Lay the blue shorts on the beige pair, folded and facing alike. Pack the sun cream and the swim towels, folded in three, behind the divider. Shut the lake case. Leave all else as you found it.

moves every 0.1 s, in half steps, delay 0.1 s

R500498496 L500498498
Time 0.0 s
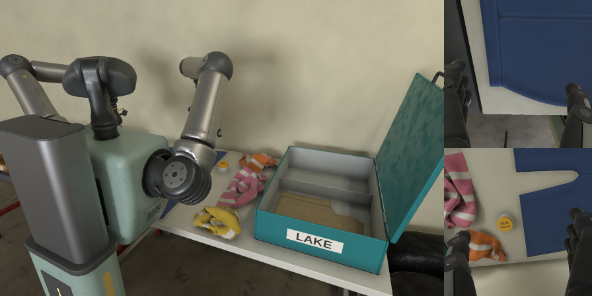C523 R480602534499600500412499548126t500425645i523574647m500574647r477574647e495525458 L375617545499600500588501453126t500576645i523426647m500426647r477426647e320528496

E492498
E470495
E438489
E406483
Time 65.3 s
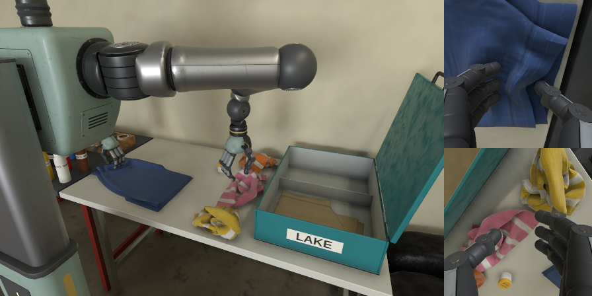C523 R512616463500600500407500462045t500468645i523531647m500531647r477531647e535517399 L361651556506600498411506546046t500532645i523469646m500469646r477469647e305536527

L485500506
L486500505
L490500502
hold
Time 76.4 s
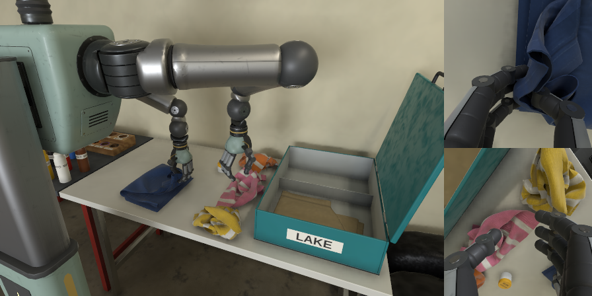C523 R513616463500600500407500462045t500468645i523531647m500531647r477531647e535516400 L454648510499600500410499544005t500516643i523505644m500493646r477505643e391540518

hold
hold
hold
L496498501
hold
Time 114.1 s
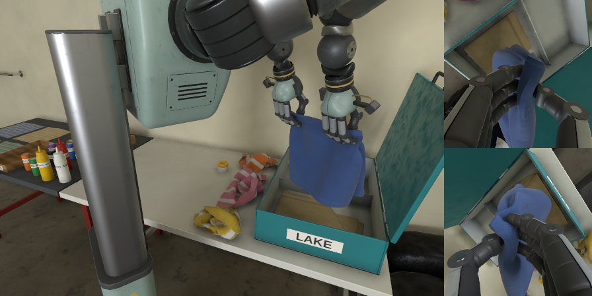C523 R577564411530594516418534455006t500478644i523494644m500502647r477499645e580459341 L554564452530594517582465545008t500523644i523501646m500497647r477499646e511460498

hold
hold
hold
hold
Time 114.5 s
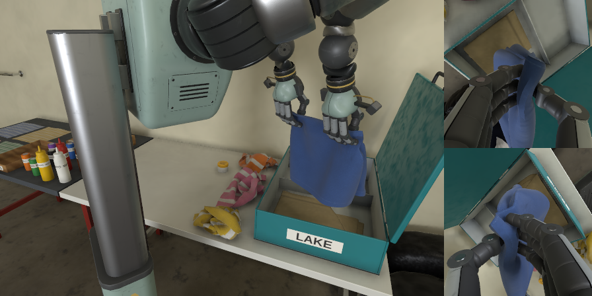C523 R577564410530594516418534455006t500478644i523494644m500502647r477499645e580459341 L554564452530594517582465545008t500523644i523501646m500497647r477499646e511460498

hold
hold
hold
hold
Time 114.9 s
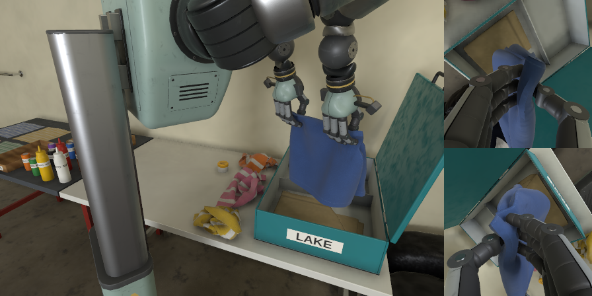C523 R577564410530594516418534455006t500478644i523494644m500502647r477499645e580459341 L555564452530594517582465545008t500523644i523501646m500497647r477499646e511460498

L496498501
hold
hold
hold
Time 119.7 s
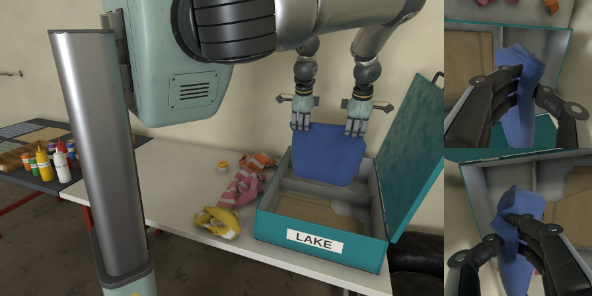C523 R617585474512597523459526413006t500479644i523494644m500502647r477499645e578485393 L574585494511597524541474588008t500523644i523501646m500497647r477499646e511477507

hold
hold
hold
hold
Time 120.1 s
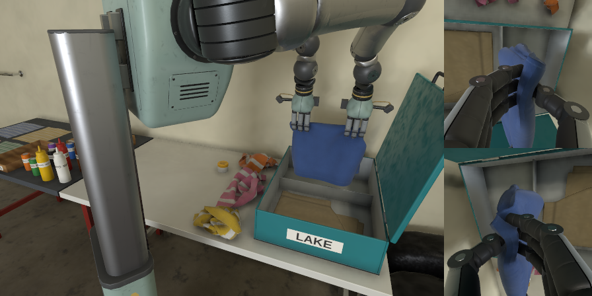C523 R617585474512597523459526413006t500479644i523494644m500502647r477499645e578485393 L574585494511597524541474588008t500523644i523501646m500497647r477499646e511477507

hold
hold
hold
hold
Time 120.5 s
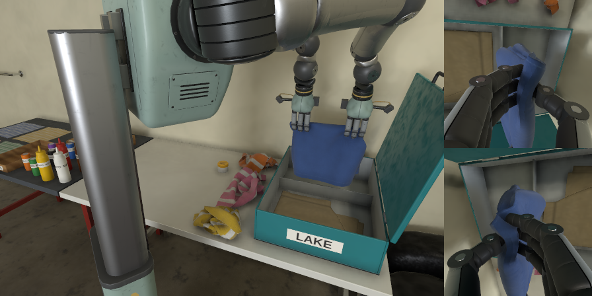C523 R617585474512597523459526413006t500479644i523494644m500502647r477499645e578485393 L574585494511597524541474588008t500523644i523501646m500497647r477499646e511477507

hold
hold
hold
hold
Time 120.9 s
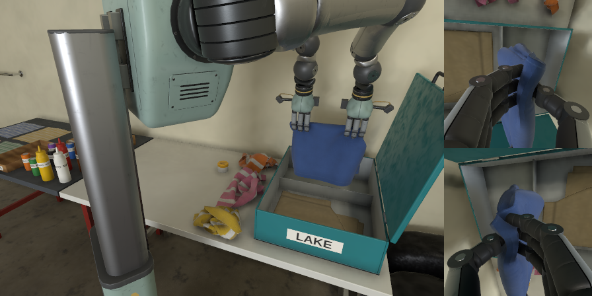C523 R617585474512597523459526413006t500479644i523494644m500502647r477499645e578485393 L574585494511597524541474588008t500523644i523501646m500497647r477499646e511477507

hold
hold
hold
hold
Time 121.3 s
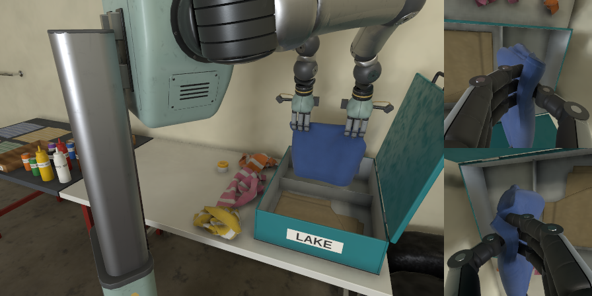C523 R617585474512597523459526413006t500479644i523494644m500502647r477499645e578485393 L574585494511597524541474588008t500523644i523501646m500497647r477499646e511477507

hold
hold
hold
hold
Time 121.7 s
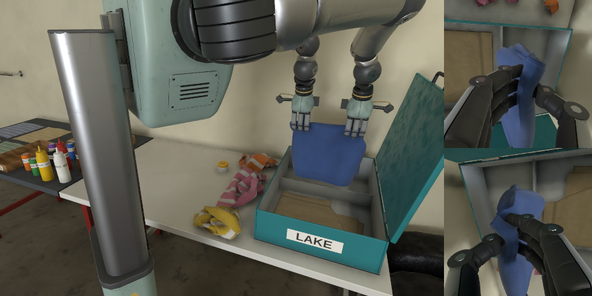C523 R617585474512597523459526413006t500479644i523494644m500502647r477499645e578485393 L574585494511597524541474588008t500523644i523501646m500497647r477499646e511477507

R498498499 L498498499
R502504507503500499500 L502504507503500497500
R505512517507498498500 L505512517506500496500
R508518524510498497500 L510518525508500494500
R513522528511500493500 L515522531511500493500e510530495
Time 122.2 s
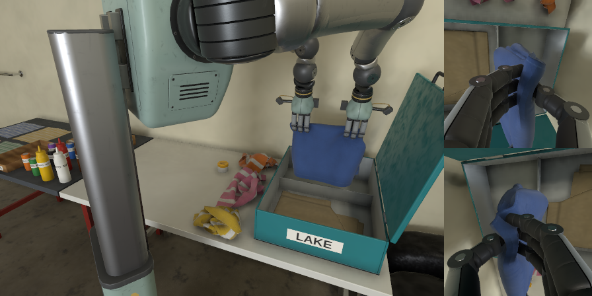C523 R618587476512596527460529413006t500479644i523494644m500502647r477499645e578487394 L575587496513596526540471587008t500523644i523501646m500497647r477499646e511478507

R513526530513500494500 L514524531513500494500e509542499
R513526530513500494500 L511526529513500494500
R510530525513500494500 L508532526511498493500
R506538519510500495500 L506538519510498495500
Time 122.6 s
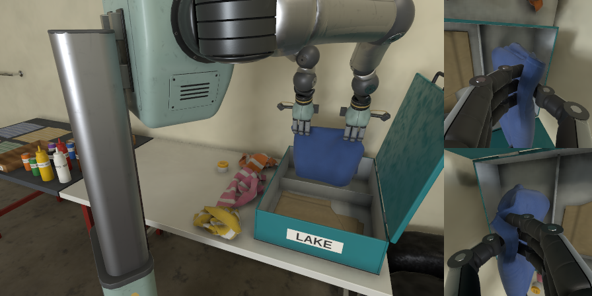C523 R622593484516592535462538416006t500479644i523494644m500502647r477498645e577494397 L579593504516592535539462584008t500523644i523501646m500497647r477499646e513485507

R501542509508500496500 L504542508508500496500
R498542499 L500542500e504542495
R495544490 L494542492e502550501
R489542483 L491542484
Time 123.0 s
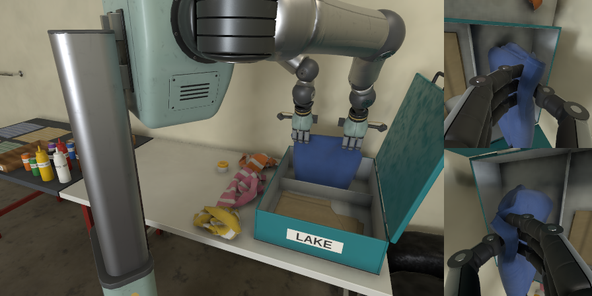C523 R623603486518591538462542418006t500479644i523494644m500502647r477498645e576502398 L579603506518591538538458582008t500523644i523501646m500497647r477499646e515492505

R486536474 L487536476498500499500
R484530467497500501500 L484530467
R482524462 L480524461497500501500
R479518458497500501500 L479522458496500501500
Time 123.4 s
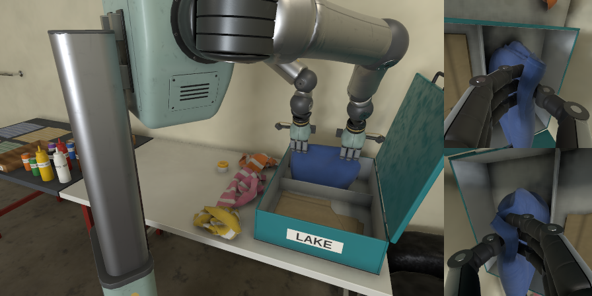C523 R620611480517591537462541417006t500479644i523494644m500502647r477498645e577506396 L577612500518591537538459583008t500523644i523501646m500497647r477499646e515499504

R479514458497500501500 L481516459496500501500
R481514459496500501500 L479516458
R481516457496500501500 L479516458497500501500
R479516457497500503500 L479516458496498501500
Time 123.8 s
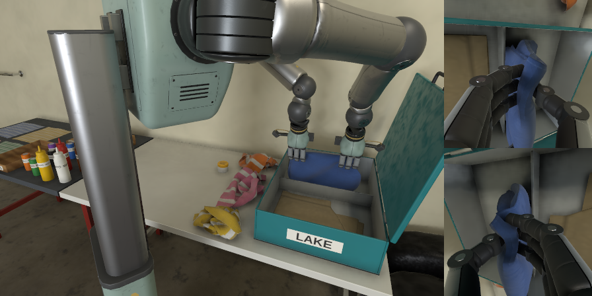C523 R616616471517592535462539416006t500479644i523494644m500502647r477498645e580506389 L573616491517592535539461584008t500523644i523501646m500497647r477499646e516503502

R479514458497500503500e509512474 L479516458495498502500
R479514458495500502500e508516473 L479516458495500502500
R479516458495500502500e506512477 L479516458495500502500
R479516458495498502500 L479516458495500502500
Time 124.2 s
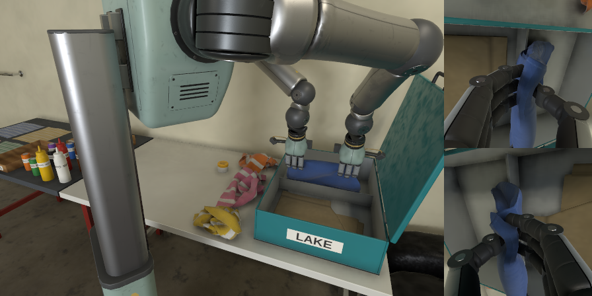C523 R612620462515594532460535415006t500479644i523494644m500502647r477498645e583507382 L569620482515594532539465585008t500523644i523501646m500497647r477499646e517506500

R479516458495500502500e506512479 L477516458495500502500
R481516459495500502500e504520476 L478514460495500502500
R479516458495500502500e504518478 L478516460495500502500
R479514458495500502500e504510482 L479516458495500502500
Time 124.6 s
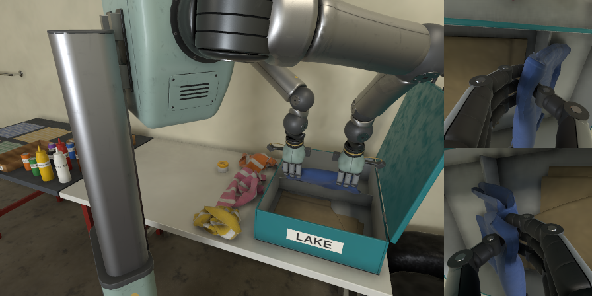C523 R608624453513595528460531414006t500479644i523494644m500502647r477498645e585509375 L564624473513595528540469586008t500523644i523501646m500497647r477499646e518509497

R480514461495500502500e503508486 L480514461495500502500
R482512466495500502500 L481512465496500501500
R485510471495498502500 L485510471496500501500
R487508476 L487508478496500501500
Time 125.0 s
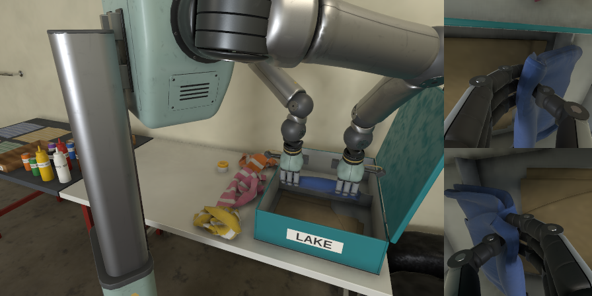C523 R604627445511596525459527413006t500479644i523494644m500502647r477498645e585510370 L561628465512596525541473587008t500523644i523501646m500497647r477499646e519513494

R492504487498500499500 L491504488
L495500496
R497496501
hold
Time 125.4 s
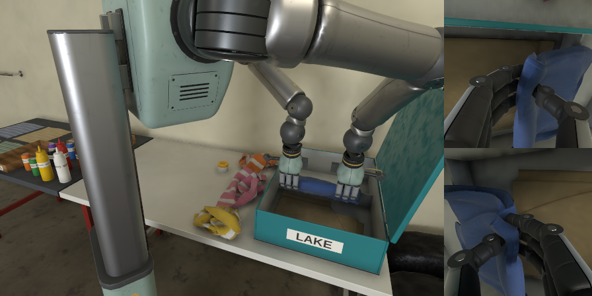C523 R603629443511597524460526412006t500479643i523494644m500502647r477498645e586510369 L560629463511597523541474588008t500523644i523501646m500497647r477499646e519514494

hold
hold
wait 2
R497498501
hold
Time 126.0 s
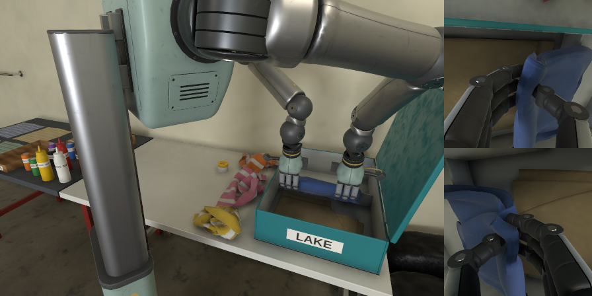C523 R603628443511597524460526412006t500479643i523494644m500502647r477498645e586510369 L560629463511597523541474588008t500523644i523501646m500497647r477499646e519514494

hold
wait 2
R494500492497500501500 L494502492497500501500
R491504484 L490506486
R488508479496500501500 L488508479496500501500
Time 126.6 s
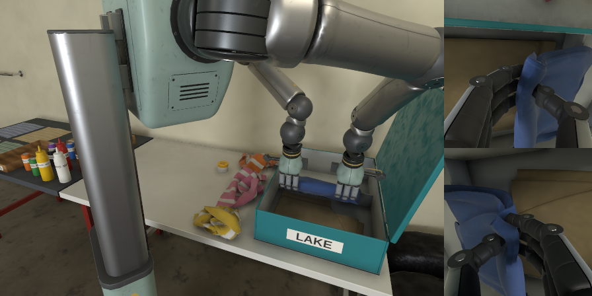C523 R603629442511597523459525412006t500479643i523494644m500503647r477498645e586510369 L559629462511597522541475588008t500522644i523501646m500497647r477499646e519515494

R485510476495500502500 L485510476495500502500
R486510474495500502500 L484510473495500502500
R486512474495500502500 L486512474495498502500
R484512473495500502500 L486512474495498502500
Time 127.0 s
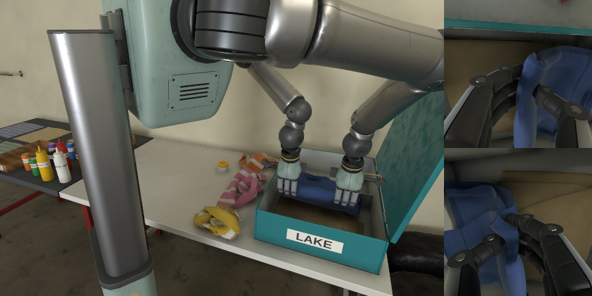C523 R600632437509598519459521411006t500479643i523494644m500503647r477498645e586511367 L557632456509598519541479589008t500522644i523501646m500497647r477499646e519517492

R484512473493500502500e498516489 L486512474493500502500
R486512474493500502500e497522486 L484510473493500502500
R486512474495500502500 L483512475495500502500
R484512473494500504500 L484512473495500502500
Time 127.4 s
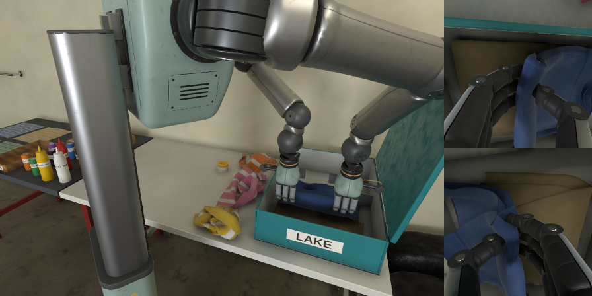C523 R597635431508599515458517411006t500479643i523494644m500503647r477498645e586514364 L554635450507599515541484590008t500522644i523501646m500497647r477499646e519520491

R486514474494500504500 L486514474493500502500
R485514476493500502500 L486516474493500502500
R485516476493500502500 L485516478493500502500
R487518478492500504500 L487516478492500504500e501510490
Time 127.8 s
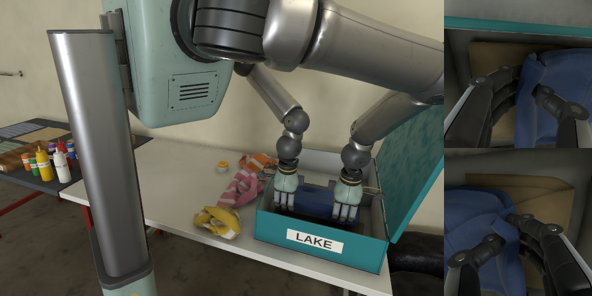C523 R595638425505599510458512410006t500479643i523494644m500503647r477498645e585516363 L551639445505599511542488590008t500522644i523501646m500497647r477499646e518524489

R487520478492500504500 L487520478492500504500
R488518481493498502500 L488520481493500502500
R492516482495500502500 L489518483493500502500
R490514486495500502500 L490514486495500502500
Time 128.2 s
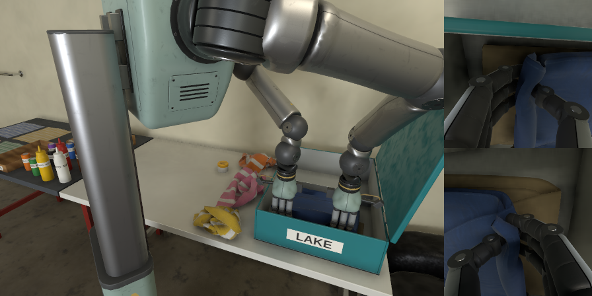C523 R592643420503600505458506409006t500479643i523494644m500503647r477498645e585518364 L549643440503600505542494591008t500522644i523501646m500496647r477499646e518526487

R491510488495500502500 L491510488495500502500
R494506492
L496500499
hold
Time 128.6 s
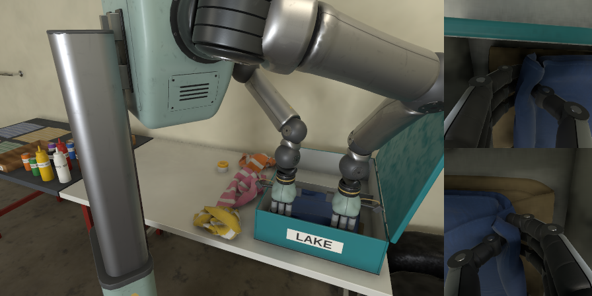C523 R591645418501600503458503409006t500479643i523494644m500503648r477498645e584520364 L548645438502600503542497591008t500522643i523501646m500496647r477499646e517529486

hold
hold
R497498501496500501500t500516494i500498498m500489494r500496497 L497498501497500501500t500483494i500506496m500511495r500505497
R497498501490500503500t500502499i500514502m500507499r500513501 L499498502492500504500t500496498i500488500m500493499r500489500
R497498501490500505500t500487502i500534503m500522500r500532502 L499498502490500505500t500512501i500473501m500477500r500472501
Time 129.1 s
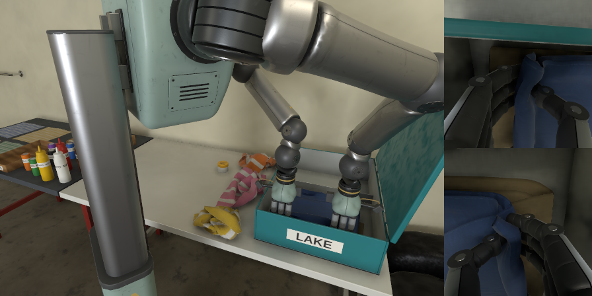C523 R591645418501600501458501409007t500480643i523496644m500504648r477500645e584520365 L548646438501600501542498591008t500522643i523499646m500496648r477497646e517529487

R497498501490500505500t500480502i500538502m500527499r500535501 L497498501490500505500t500518502i500470501m500472500r500467501
R497498501490500505500t500478502i500530501m500525499r500531500 L497498501490500505500t500521502i500476500m500474499r500473500
R497496501490500505500t500487500i500518499m500518499r500516499 L497498501490500505500t500513500i500482499m500482498
R497496501490500505500t500495500r500506499 L497496501490500505500t500505500i500490499m500491499r500494499
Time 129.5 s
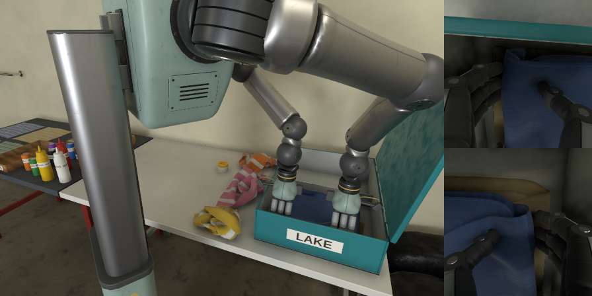C523 R592645418497600493458493410051t500463645i523533647m500531647r477536647e583520371 L548645438497600494542507590052t500537645i523469647m500468647r477465647e516529489

R497496501490500505500i500503500 L497496501488500504500
R497498501490500505500i500501500r500499500 L499498502490500505500i500498500m500499500
R498498499489500502500 L497498501490500503500
R496498501489500502500 L498498499490500503500
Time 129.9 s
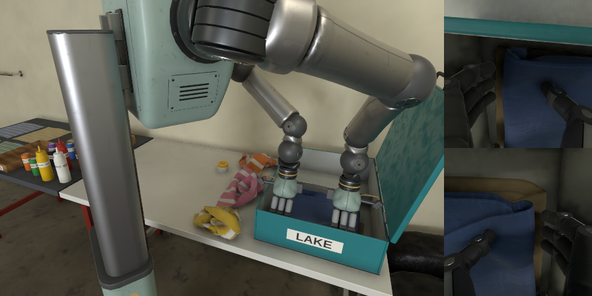C523 R592645418493599486458484410060t500460645i523538647m500538647r477538646e581521377 L548645438493599486542516589060t500540645i523462646m500462647r477462646e514529492

R496496501490500505500 L497498501490500505500
R496496499490500505500 L497498501490500505500
R498498499490500503500 L497498501490500505500
R498498499495500502500
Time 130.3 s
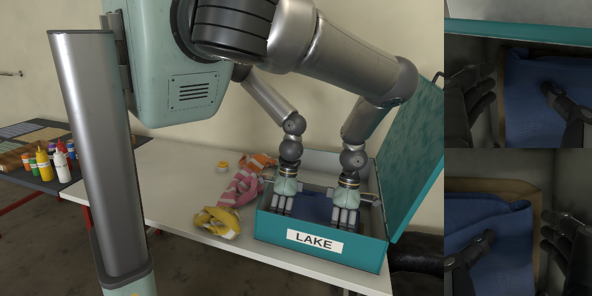C523 R591645418490597478459476412060t500460645i523538647m500538647r477538646e578523384 L548645438490597478541524588060t500540645i523462646m500462646r477462646e513529494

R496498499497500501500
Rt500501500
hold
hold
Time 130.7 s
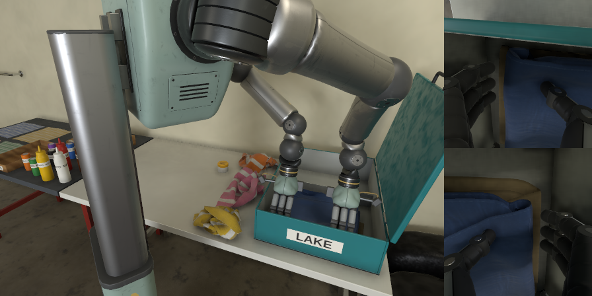C523 R591645418489597477459474412060t500460645i523538647m500538647r477538646e577523386 L548645438489597477541526588060t500540645i523462646m500462646r477462646e513530495

hold
hold
Lt500499500
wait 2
R498482499503500499500 L497482501503500499500
R497462501 L497464501
R499446504505500498500 L497448503505500498500
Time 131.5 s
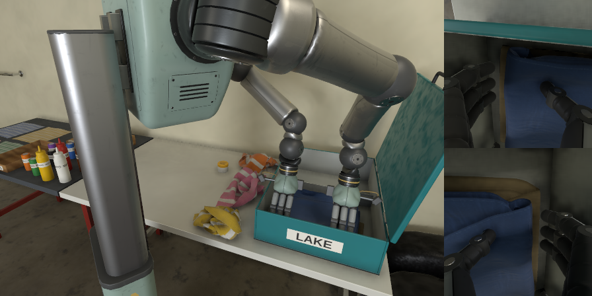C523 R591642418490597478459475412060t500460645i523538647m500538647r477538646e578522385 L548642438490597478541525588060t500539645i523462646m500462646r477462646e513529495

R498438506508500496500 L495438507508500496500
R498430506508500496500 L495432509508500496500t500501500e506454519
R497428509508500496500 L492430510507500498500e507452517
R496430511508500496500 L490432516508500496500e503450520
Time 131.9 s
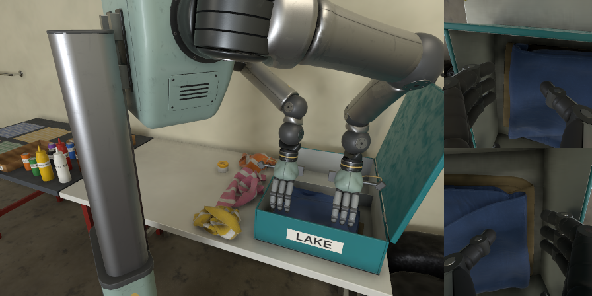C523 R591628420492598483458481411060t500460645i523538647m500538647r477538646e583512377 L548629440492598483541519589060t500540645i523462646m500462646r477462646e513521500

R495434513508500496500 L487436519508500496500e499456521
R496432518510500497500 L485434524510500495500
R495436520510500497500 L480436525510500495500
R495438520510500495500 L480438527510500497500
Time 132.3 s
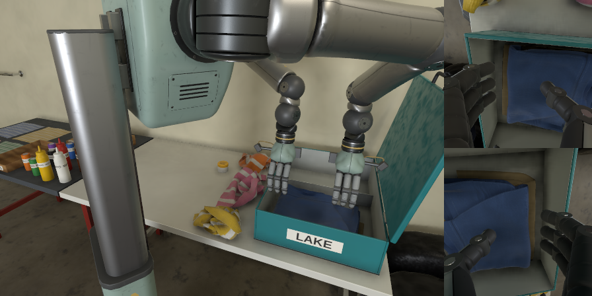C523 R591614423495599490458489410060t500460645i523538647m500538647r477538646e586503371 L545614444496599489542511590060t500540645i523462646m500462646r477462646e513510505

R494440521510498495500 L479440529510500497500
R495444520508500496500 L482444527510500497500
R496448518508500496500e500468494 L484450522510500497500e495480507
R497456514508500496500 L485458518508500496500e494464511
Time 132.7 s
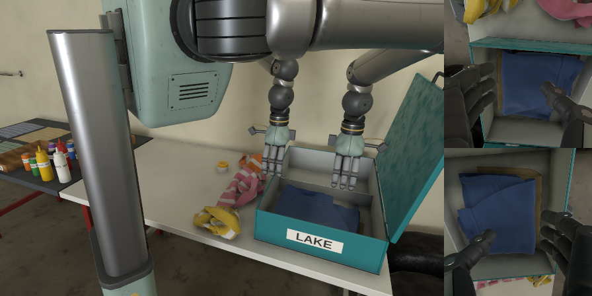C523 R590602428499600497458496409060t500460645i523538647m500538647r477538646e587496367 L542602450499600496542504591060t500540645i523462646m500462646r477462646e511501510

R497468509505500498500 L488468515505500498500
R496482505 L493480508
hold
hold
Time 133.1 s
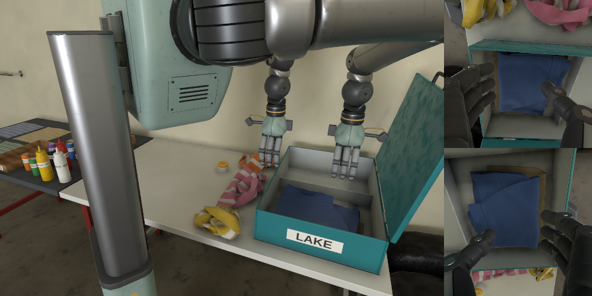C523 R590596430500600500458500409060t500460645i523538647m500538647r477538646e588492364 L540596453500600500542500591060t500540645i523462646m500462646r477462646e510495512

hold
hold
R496498499
L492502510t500503500i500496500m500497500r500496500
L484506528502500501500t500507500i500493500m500493500r500493500
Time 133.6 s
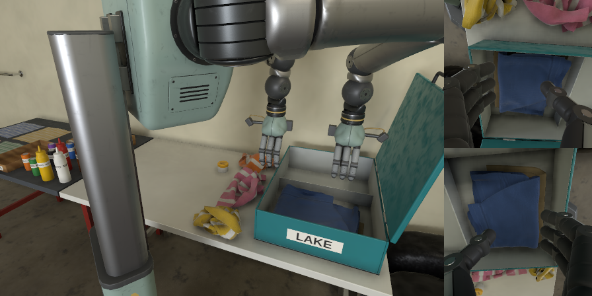C523 R590596430500600500458500409060t500460645i523538647m500538647r477538646e588492365 L540596453500600500542500591060t500540645i523462646m500462646r477462646e510495512

L474510548501500503500t500510500i500490500m500490500r500490500
L469512563501500503500t500510500i500491500m500490500r500491500
L466514571501500503500
L464516572501500503500
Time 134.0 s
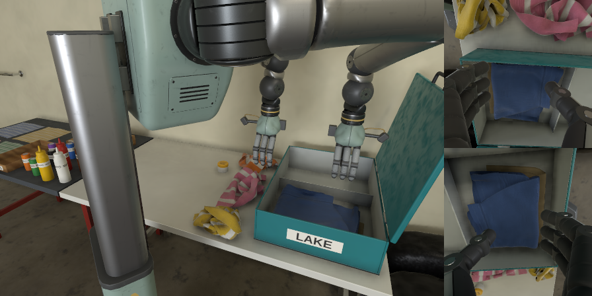C523 R590596430500600500458500409060t500460645i523538647m500538647r477538646e588492364 L535598463499600501542500591077t500548645i523453647m500453647r477453646e503496519

L463516574503500503500
L465514574503500503500i500499500r500499500e451496536
L465516574
L467518573501500503500
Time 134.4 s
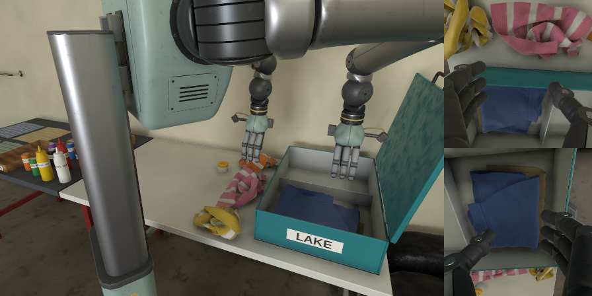C523 R590596430500600500458500409060t500460645i523538647m500538647r477538646e588491365 L528602479496600502542500591084t500551645i523450647m500450647r477450646e491496528

L465524575502500505500
L467524573
L467526573503500503500
L469528570e460506516
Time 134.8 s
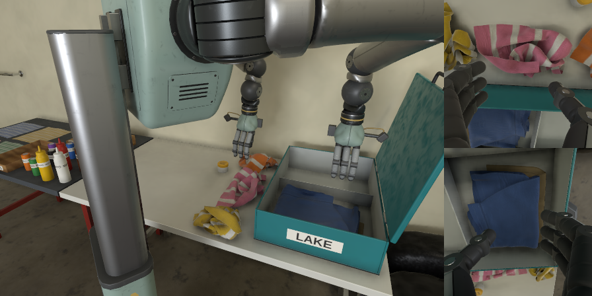C523 R590596430500600500458500409060t500460645i523538647m500538647r477538646e588491365 L520607495494600502542500591084t500552645i523450647m500450647r477450646e479497535

L469530568501500503500e463504514
L469534568
L471536568502500501500
L471538568e463526508
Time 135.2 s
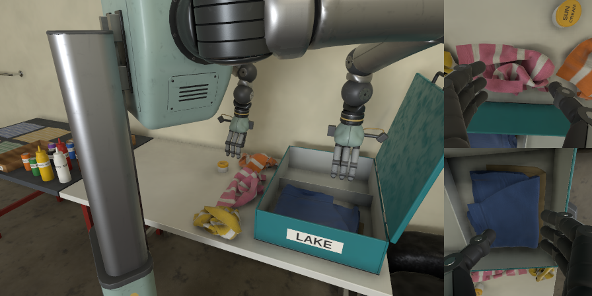C523 R590596430500600499458500409060t500460645i523538647m500538647r477538646e588492365 L514614511492600503542501591084t500552645i523450647m500450647r477450646e469499539

L473540565502500501500e464534506
L473542565502500501500e473528503
L473544565501500503500e485520501
L475544563e492518499
